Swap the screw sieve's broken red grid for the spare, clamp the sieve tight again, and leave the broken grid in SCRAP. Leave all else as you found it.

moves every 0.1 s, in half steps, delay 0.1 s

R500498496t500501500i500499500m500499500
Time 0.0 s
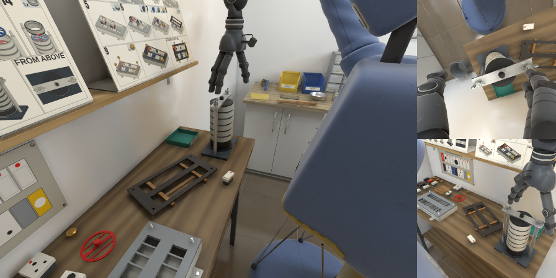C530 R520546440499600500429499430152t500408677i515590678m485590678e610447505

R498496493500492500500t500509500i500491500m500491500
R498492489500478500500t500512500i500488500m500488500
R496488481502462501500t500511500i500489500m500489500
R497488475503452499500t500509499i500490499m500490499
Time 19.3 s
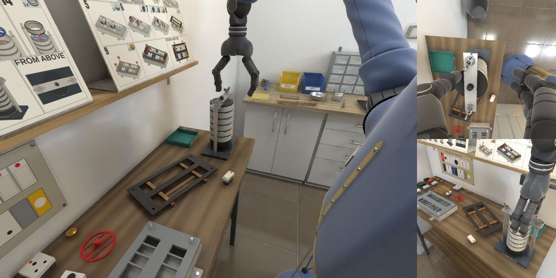C530 R523552440500600500594500465103t500437677i515562678m485562678e625451480

R443506469
R438524467
R454542476t500504500i500497500m500497500
R479560488t500505500i500496500m500496500e464524514
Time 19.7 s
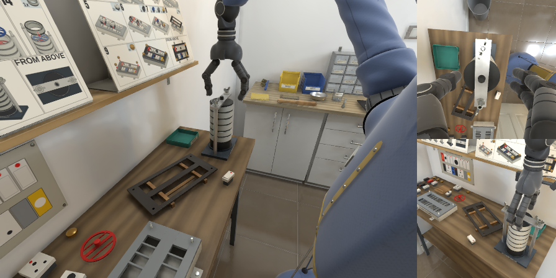C530 R513555435501600500594499465103t500437677i515562678m485562678e615451478

R496570494t500509500i500492500m500492500e476530523
R503558497t500510500i500489500m500489500
R501542498i500489500m500489500
R501524498t500495500i500501500m500501500
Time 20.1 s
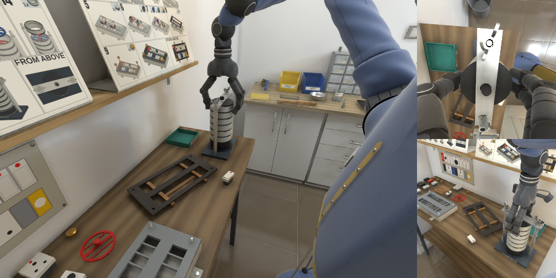C530 R511568435500600500594500465086t500445677i515553678m485553678e608456481

R501514496t500499500i500501500m500500499
Rt500505500i500497500m500496500
Rt500516499i500488499m500488499
Ri500488499m500488499
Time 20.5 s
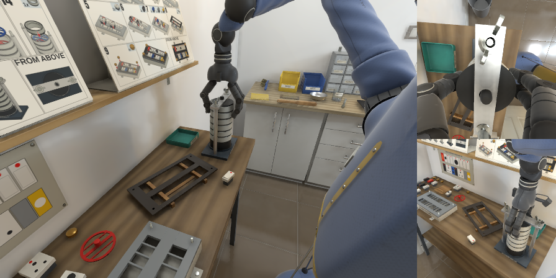C530 R511572435500600500594500465084t500445677i515551678m485552678e606458483

Rt500515499i500488499m500487499
R501496498i500488499m500487499
R501492498t500515498
R501488498
R501486496
R501484496
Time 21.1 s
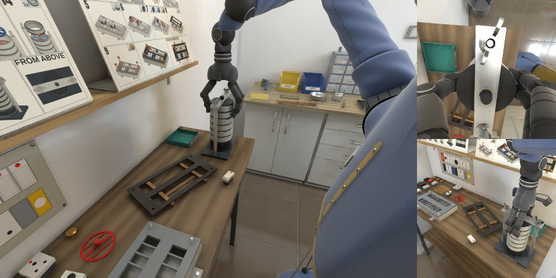C530 R511571435500600500594500465081t500446677i515550678m485550678e607458483

R501486496
hold
hold
hold
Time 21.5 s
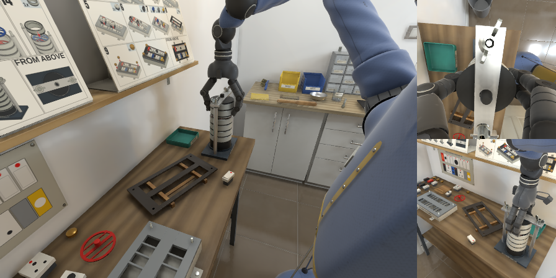C530 R511569435500600500594500465081t500446676i515550678m485550678e607457482

R499492497
R499488497
R501482496
R501480496
R501478496
